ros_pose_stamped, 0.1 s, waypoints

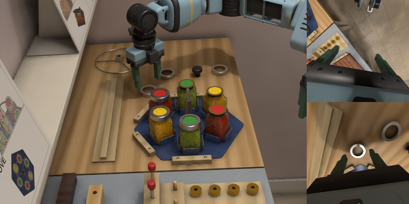R 359 -667 50, 0 0 -100, -100 4 0, 68. L 431 -32 252, 0 0 -100, 0 100 0, 110. Base. Camera 1119 285 805, -52 -64 -57, -74 66 -6
right_pose: {position: {x: 0.3592, y: -0.6668, z: 0.0497}, orientation: {x: 0.692, y: -0.722, z: 0.000, w: 0.002}}
right_gripper: {position: 0.0677}
left_pose: {position: {x: 0.4310, y: -0.0318, z: 0.2520}, orientation: {x: -0.001, y: 1.000, z: -0.001, w: 0.001}}
left_gripper: {position: 0.1100}
base: {forward: 0.0000, left: 0.0000, turn_left: 0.000}

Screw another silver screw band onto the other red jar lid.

right_pose: {position: {x: 0.3589, y: -0.6664, z: 0.0190}, orientation: {x: 0.691, y: -0.723, z: 0.000, w: 0.002}}
left_pose: {position: {x: 0.4309, y: -0.0318, z: 0.2521}, orientation: {x: -0.001, y: 1.000, z: -0.001, w: 0.001}}
base: {forward: -0.0001, left: 0.0000, turn_left: 0.000}
